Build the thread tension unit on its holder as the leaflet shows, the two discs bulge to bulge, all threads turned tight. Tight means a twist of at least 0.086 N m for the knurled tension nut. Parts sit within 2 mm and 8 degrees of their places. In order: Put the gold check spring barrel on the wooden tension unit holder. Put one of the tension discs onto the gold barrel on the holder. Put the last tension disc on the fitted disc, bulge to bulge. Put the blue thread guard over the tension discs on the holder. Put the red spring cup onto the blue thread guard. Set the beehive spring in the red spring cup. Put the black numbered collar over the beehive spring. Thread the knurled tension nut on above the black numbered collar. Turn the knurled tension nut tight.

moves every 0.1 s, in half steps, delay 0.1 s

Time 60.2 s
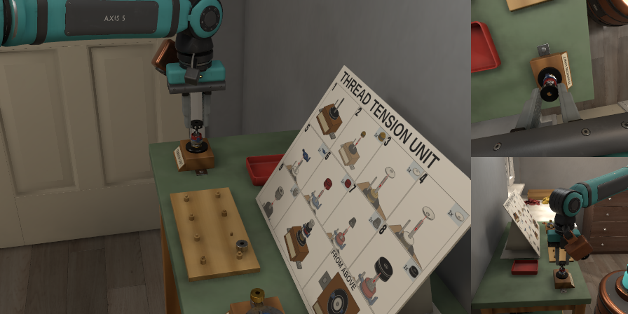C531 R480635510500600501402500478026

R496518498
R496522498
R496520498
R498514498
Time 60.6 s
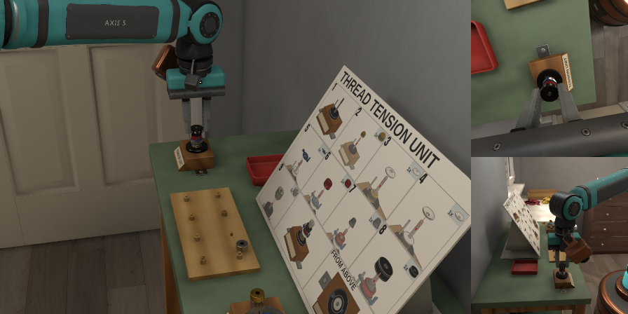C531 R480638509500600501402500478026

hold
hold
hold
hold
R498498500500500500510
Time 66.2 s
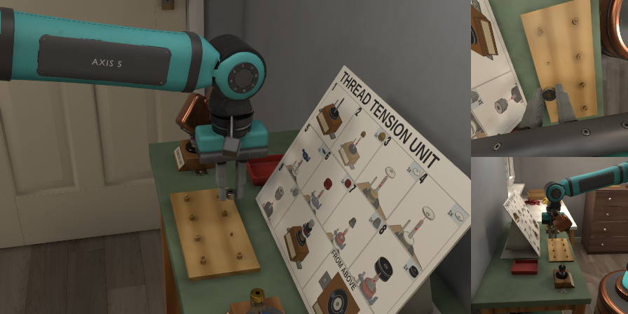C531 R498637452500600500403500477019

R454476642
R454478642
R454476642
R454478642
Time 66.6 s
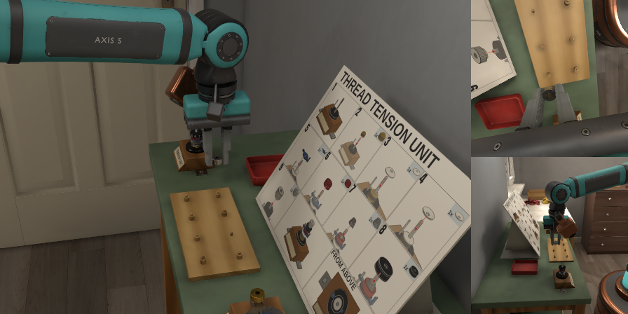C531 R491634474500600500403500477019

R454480642
R456488638
R457496630
R466506607
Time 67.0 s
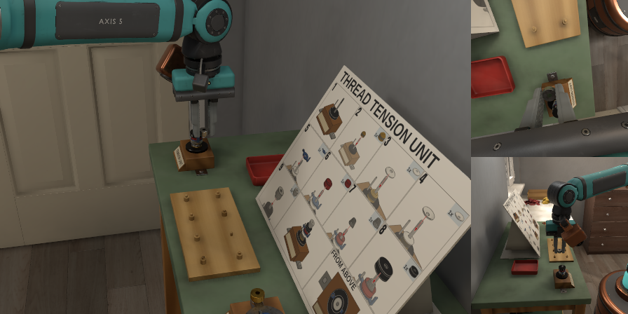C531 R484631497500600500403500477019

R473510579
R483508546
hold
hold
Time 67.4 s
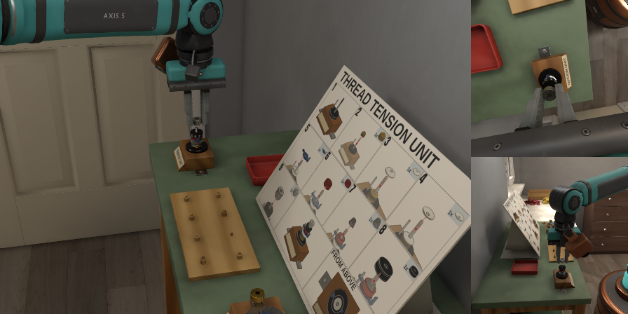C531 R480633509500600500403500477019

hold
hold
R498502500
R498504498
R498508498
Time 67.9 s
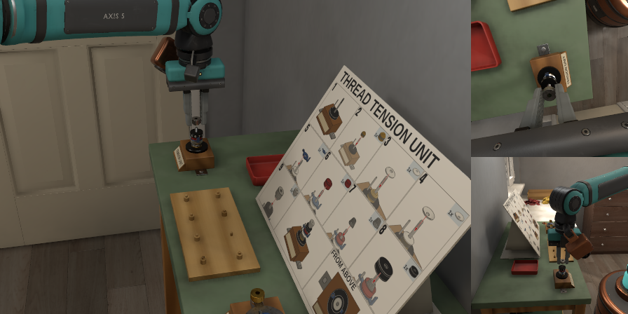C531 R480633510500600500403500477019

R498508498
R498508498
R498508498
R498508498
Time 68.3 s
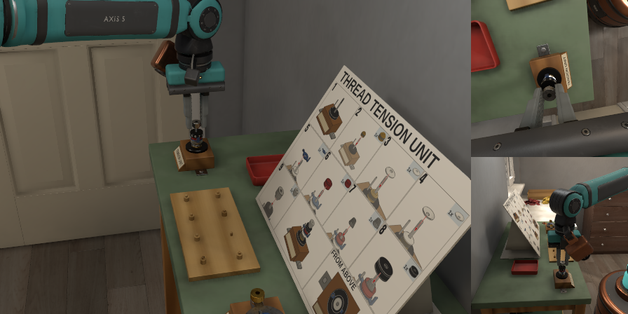C531 R480635510500600500403500477019

R498506498
hold
hold
hold
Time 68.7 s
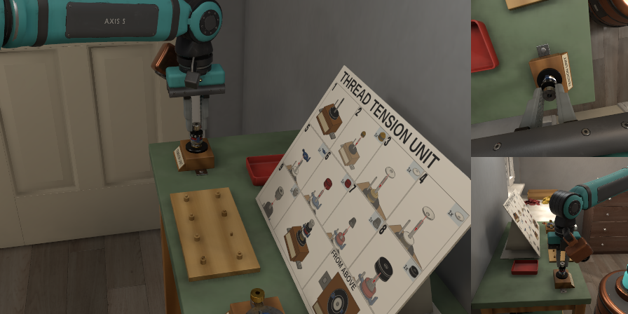C531 R480636510500600500403500477019

R498498498500544500500
R498498498500590500500
R498498498500626500500
R498498498500640500500
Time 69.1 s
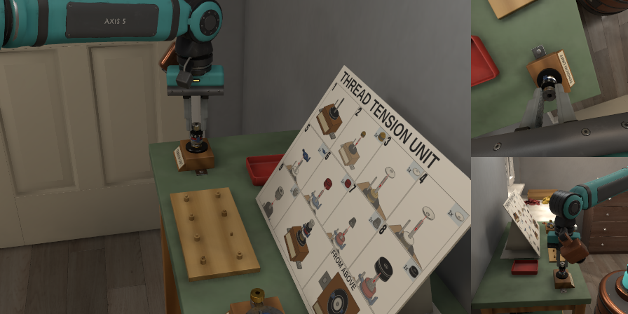C531 R480636510500600500400500503019

R498498498500644500500
R498498498500644500500
R498498498500646500500
R498498498500646500500
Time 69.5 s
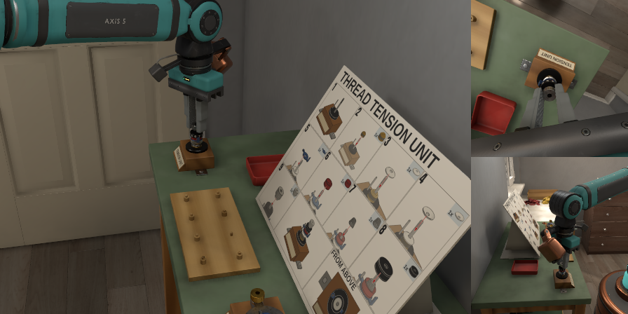C531 R480636510500600500431500573019

R498498498500646500500
R498498498500644500500
R498498498500644500500
R498498498500646500500
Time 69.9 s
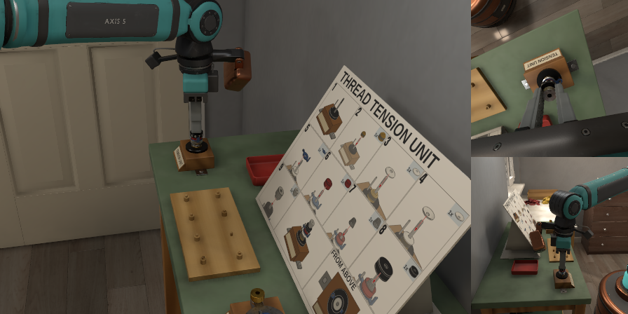C531 R480636510500600500503500600019

R498498498500646500500
R498498498500646500500
R498498498500646500500
R498498498500646500500
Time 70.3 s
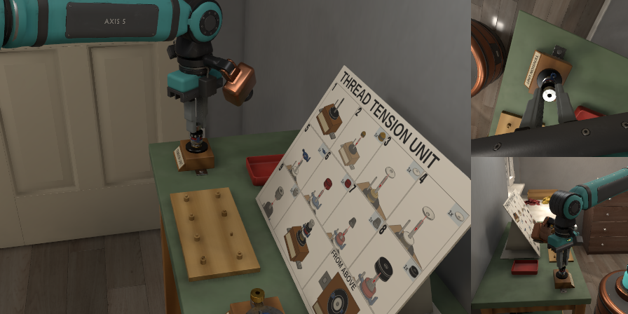C531 R480636510500600501574500567019

R498498498500646500500
R498498498500646500500
R498498498500644502500
R498498498500638502500
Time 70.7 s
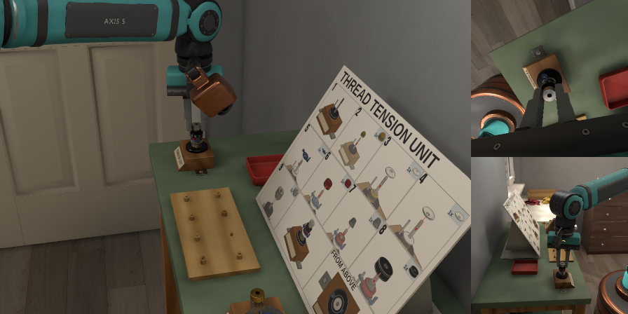C531 R480636510501600500600499494019

R498498498500602500500
hold
R498498498500524500500
hold
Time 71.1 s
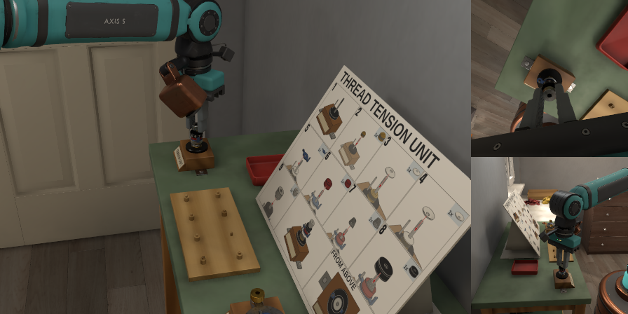C531 R480636510500600500583500444019

hold
hold
R498498498500500500510
R498498498500500500507
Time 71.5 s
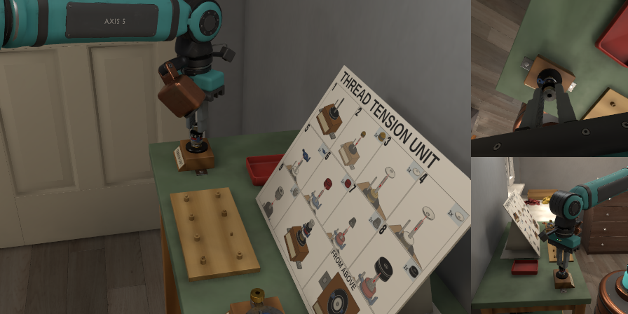C531 R480636510500600500582500443020

R498496498500492500500
R498496498500454500500
R498496498500408500500
R498498498500372500500
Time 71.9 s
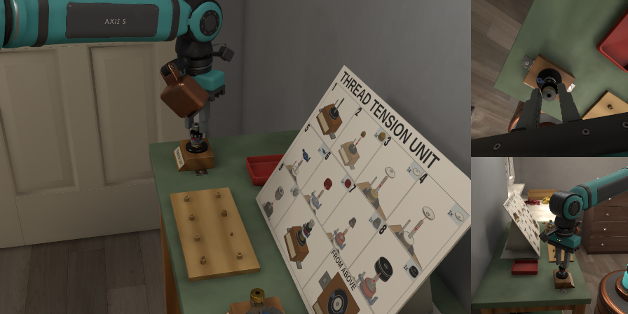C531 R480636510500600500588500453026

R498498500500354500500
R496496500500348498500
R496496500500346498500
R496496498500346498500
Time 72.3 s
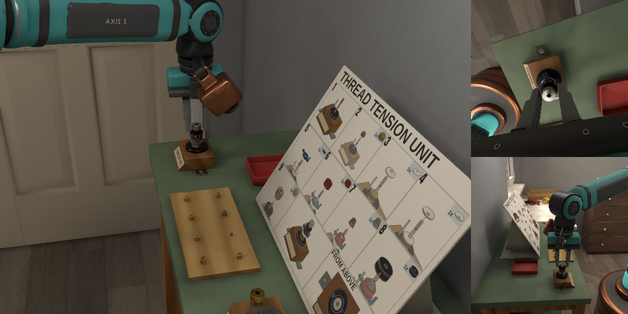C531 R480637510500600500596500528026

R498498498500346500500
R498498498500348500500
R498498498500348500500
R498496498500346498500
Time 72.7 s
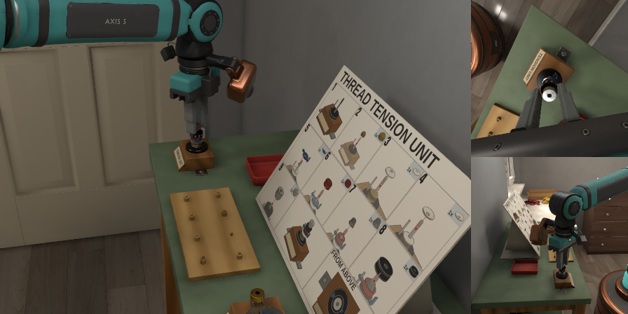C531 R480637510500600500543500590026

R498496498502346498500
R498496498502346500500
R498496498500346500500
R498498498500346500500
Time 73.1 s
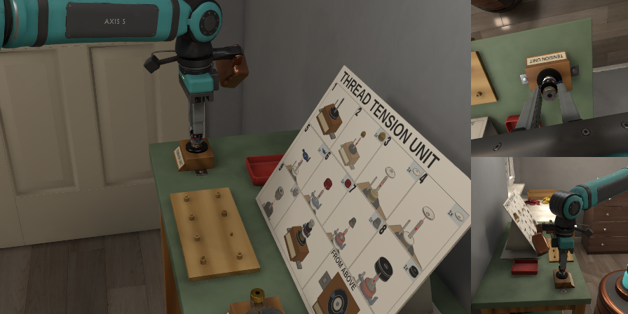C531 R480636510500600500462500592026

R498498500500346498500
R498498498500348500500
R498496498500348500500
R498496498500348500500
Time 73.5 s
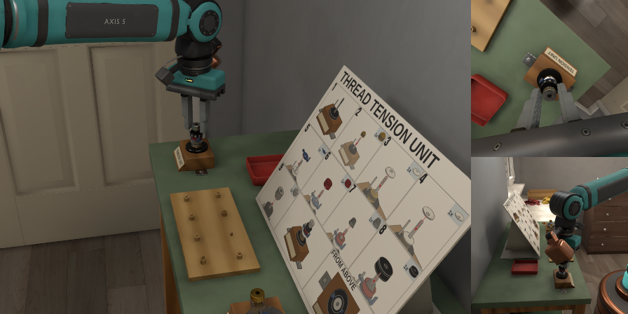C531 R480637510500600500403500524026

R498496498500346500500
R498496500500346500500
R498498500500346500500
R498498500500346500500
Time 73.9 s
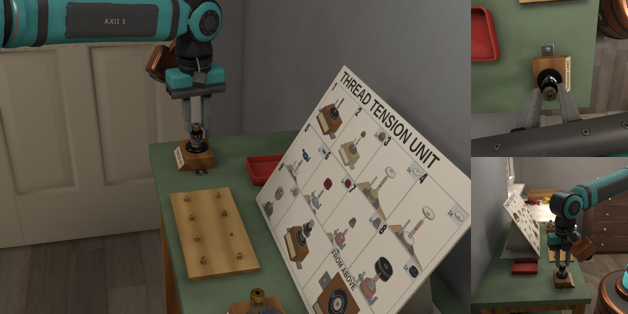C531 R480636510500600500412500453026

R498498498500346500500
R498496498500346500500
R498496498500346498500
R498496498500348498500
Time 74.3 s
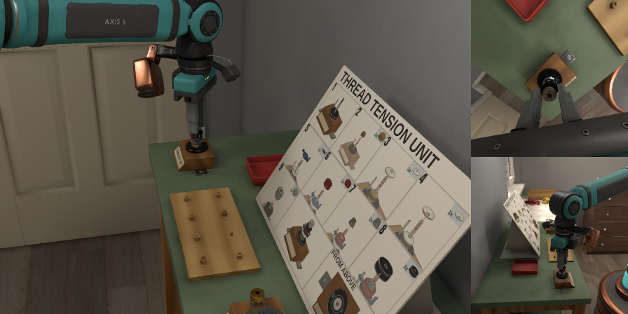C531 R480636510500600501487501401026

R498498498500354498500
R498498498498394500500
R498498500498438500500
hold
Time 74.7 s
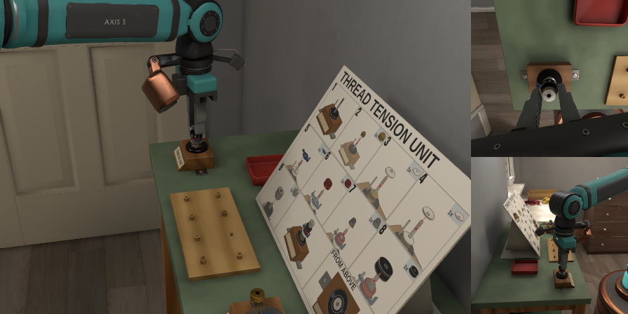C531 R480637510500600501547501412026

R496496500500492500489
hold
R498496498
R498496498500500500493
R498496498500508500500
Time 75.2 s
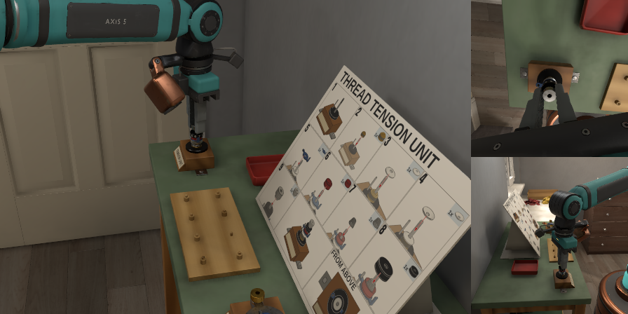C531 R480637510500600500553500415019

R498496498500548500500
R498496498500592500500
R498496498500628500500
R498496498500644500500
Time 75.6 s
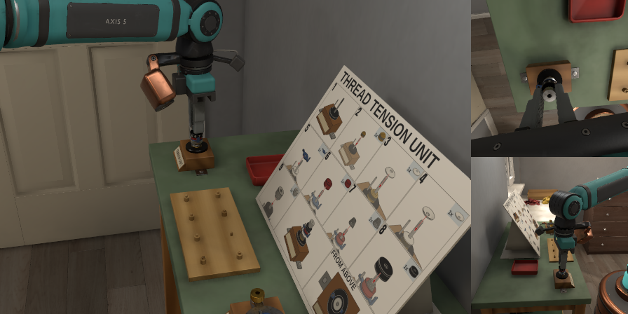C531 R480637510500600500527500404019

R498496498500650500500
R498496498502654500500
R498496498502654500500
R498496498502654500500
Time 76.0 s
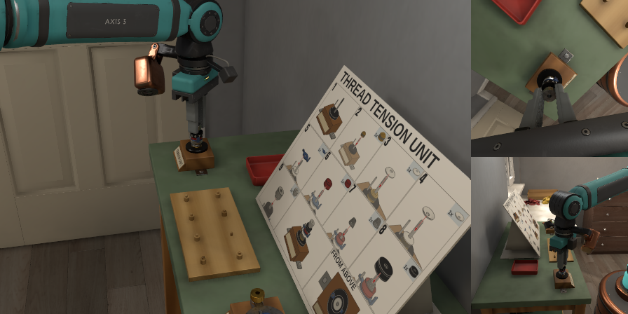C531 R480637510500600500448500415019

R498496498500654500500
R498496500500654500500
R498496500500654500500
R498496500502654500500
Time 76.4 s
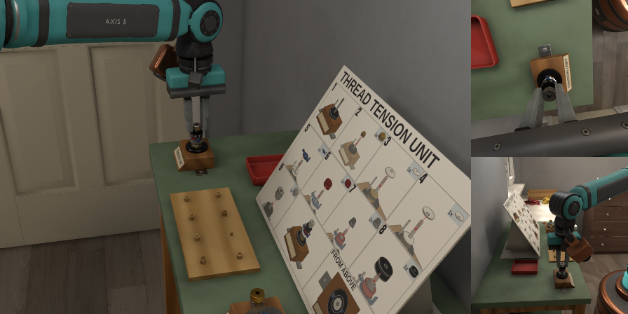C531 R480637510500600500402500482019

R498496500502652498500
R498496498500652498500
R498496498500652500500
R498496498500654500500
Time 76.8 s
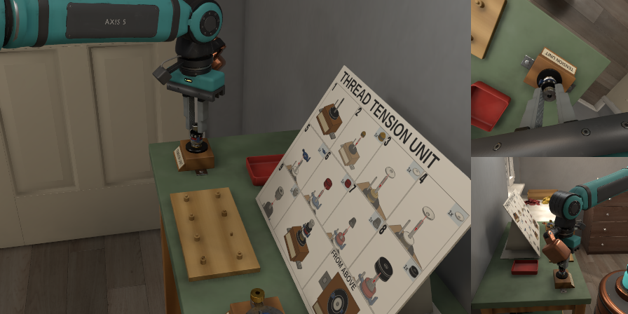C531 R480637510500600500420500560019

R498496498500654500500
R498496498500654500500
R498496498500654500500
R498496498500654500500
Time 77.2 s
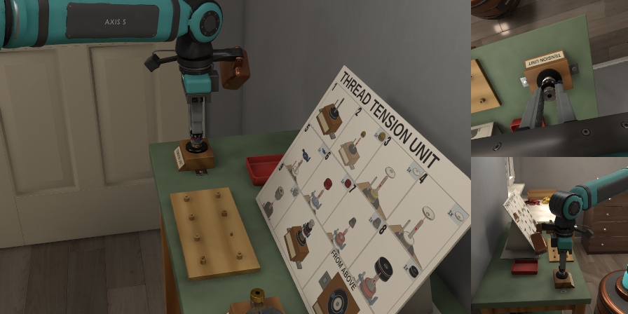C531 R480637510500600500492500600019

R498496498500654500500
R498496498500654500500
R498496498500654500500
R498496498500654500500
